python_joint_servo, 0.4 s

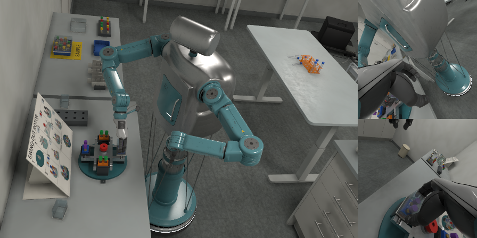R joints 79 16 -99 101 59 -45 23, 390 74 120, 0 -1 -100, 33 94 -1, 55, tips 15 12 124, 21 82 125, 4 82 125. L joints 54 89 -63 133 117 -69 -76, 240 275 203, 0 0 -100, 36 93 0, 53, tips 15 -13 124, 21 -81 125, 4 -81 125. Torso joints 405. Base. Camera 894 1137 1329, -46 -61 -64, -87 47 18
right.servo_j([1.372, 0.284, -1.734, 1.756, 1.036, -0.790, 0.397])
right.gripper.move(0.055)
right.move_thumb(0.015, 0.012, 0.124)
right.move_index(0.021, 0.082, 0.125)
right.move_middle(0.004, 0.082, 0.125)
left.servo_j([0.950, 1.545, -1.107, 2.318, 2.042, -1.200, -1.324])
left.gripper.move(0.053)
left.move_thumb(0.015, -0.013, 0.124)
left.move_index(0.021, -0.081, 0.125)
left.move_middle(0.004, -0.081, 0.125)
torso.move(0.405)
base.move(0.000, 0.000, 0.000)

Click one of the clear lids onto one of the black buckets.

right.servo_j([1.353, 0.278, -1.742, 1.736, 1.021, -0.776, 0.392])
right.gripper.move(0.040)
right.move_thumb(0.017, 0.042, 0.118)
right.move_index(0.020, 0.063, 0.122)
right.move_middle(0.004, 0.071, 0.123)
left.servo_j([0.950, 1.543, -1.107, 2.313, 2.043, -1.202, -1.327])
left.move_thumb(0.015, -0.012, 0.124)
left.move_index(0.022, -0.081, 0.125)
left.move_middle(0.004, -0.082, 0.125)
